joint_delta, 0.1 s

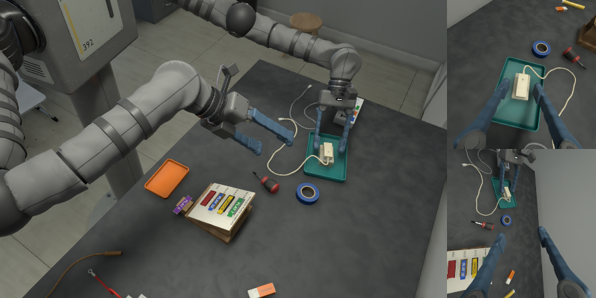R joints 78 46 -76 118 -151 75 137, 616 -98 249, 67 35 -66, 71 0 71, 75. L joints 63 15 -39 33 -126 89 79, 742 139 48, 16 -63 -76, -97 -25 0, 55. Camera 712 -576 792, -26 59 -77, 91 41 1

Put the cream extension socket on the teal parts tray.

L500501500502500501501500
